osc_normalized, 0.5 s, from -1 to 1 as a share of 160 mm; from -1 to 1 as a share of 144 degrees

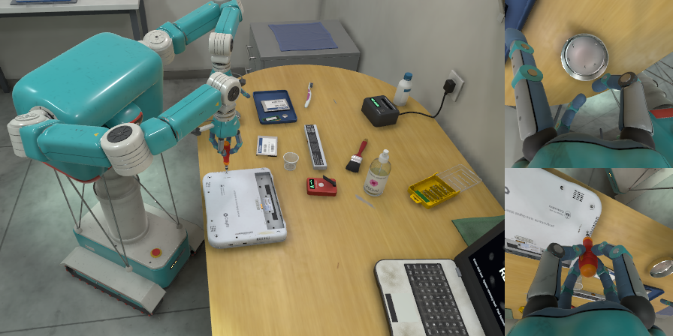R 476 19 881, -1 3 -100, -20 98 3, 17, tips 0 -16 121, 14 0 122, 0 14 122, -16 0 122. L 313 288 837, 0 0 -100, 58 -82 0, 17, tips 0 15 111, 93 0 111, 0 -15 112, -96 0 108. Base. Camera 921 -764 1674, -30 65 -69, 90 44 3

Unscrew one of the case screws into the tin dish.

[0.013, 0.009, -0.005, -0.004, 0.004, -0.433, 0.97, 0.000, 0.000, 0.000, 0.000, 0.000, 0.000, 0.000, -0.003, 0.003, 0.000, 0.000, 0.000, 0.000, 0.000, 0.000, 0.000, 0.000, 0.000, 0.74, 0.000, 0.000, 0.000, 0.000, 0.000, 0.000, 0.000, 0.000, 0.000, 0.000, 0.000, 0.000, 0.000, 0.000, 0.000]
